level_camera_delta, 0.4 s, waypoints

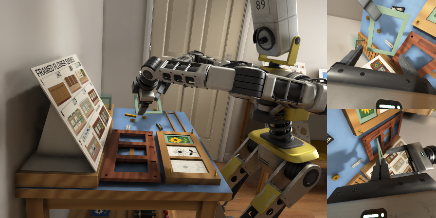R -6 245 984, -36 58 -73, 22 -71 -67, 2. L -70 247 914, -22 71 67, 22 71 -67, 98. Base. Camera 403, 3 28 96, 99 -10 0

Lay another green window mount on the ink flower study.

R500500500500500500498 L496514513500499499494 B500500500
